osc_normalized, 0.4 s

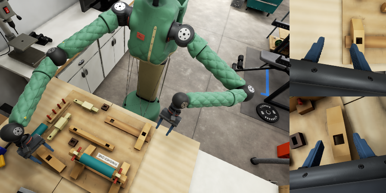R 1071 -164 87, 7 54 -84, 99 -14 0, 66. L 689 355 167, 56 -11 -82, -19 -98 0, 58. Base. Camera 1084 326 1018, -54 -15 -83, -41 91 10

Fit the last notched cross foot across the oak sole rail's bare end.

[0.006, 0.052, -0.201, -0.014, -0.003, -0.001, -0.19, 0.000, 0.000, 0.000, 0.000, 0.000, 0.000, -0.05, 0.000, 0.000, 0.000]
